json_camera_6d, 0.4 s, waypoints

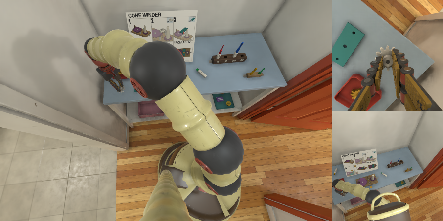R -280 -145 794, 0 36 93, -68 68 -26, 17. Camera 785, 0 -36 -93
{"arm": {"position": [-0.280, -0.145, 0.794], "rotation": [0.729, 0.637, -0.248, -0.684, 0.681, -0.262], "gripper": 0.017}}

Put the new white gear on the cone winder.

{"arm": {"position": [-0.251, -0.177, 0.744], "rotation": [0.674, 0.734, -0.085, -0.728, 0.641, -0.242], "gripper": 0.000}}
